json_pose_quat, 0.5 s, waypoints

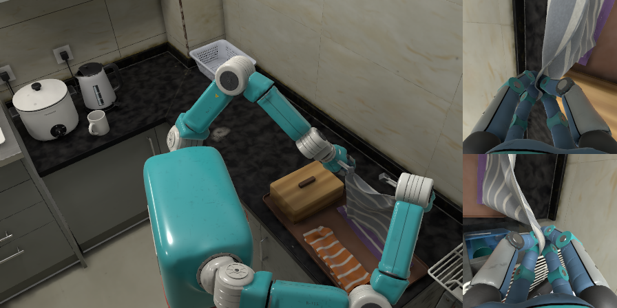R 595 -204 351, 48 36 -80, 86 -35 36, 0, tips 0 -3 123, 7 0 125, 0 8 128, -4 0 127. L 523 31 282, 66 5 -75, -34 -87 -36, 0, tips 0 4 123, 9 0 126, 0 -6 124, -5 0 127. Base. Camera -28 -786 1259, 15 71 -69, 96 -27 -7
{"right": {"position": [0.595, -0.204, 0.351], "rotation": [0.001, 0.758, 0.569, 0.319], "gripper": 0.000, "thumb": [0.000, -0.003, 0.123], "index": [0.007, 0.000, 0.125], "middle": [0.000, 0.008, 0.128], "ring": [-0.004, 0.000, 0.127]}, "left": {"position": [0.523, 0.031, 0.282], "rotation": [0.111, -0.907, 0.229, -0.336], "gripper": 0.000, "thumb": [0.000, 0.004, 0.123], "index": [0.009, 0.000, 0.126], "middle": [0.000, -0.006, 0.124], "ring": [-0.005, 0.000, 0.127]}, "base": [0.000, 0.000, 0.000]}

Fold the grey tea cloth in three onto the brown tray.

{"right": {"position": [0.589, -0.204, 0.309], "rotation": [0.026, 0.800, 0.517, 0.303], "thumb": [0.000, 0.030, 0.090], "index": [-0.037, 0.000, 0.071], "middle": [0.000, -0.045, 0.065], "ring": [0.049, 0.000, 0.065]}, "left": {"position": [0.525, 0.046, 0.289], "rotation": [0.186, -0.921, 0.204, -0.277], "thumb": [0.000, -0.031, 0.091], "index": [-0.039, 0.000, 0.069], "middle": [0.000, 0.037, 0.071], "ring": [0.044, 0.000, 0.067]}}
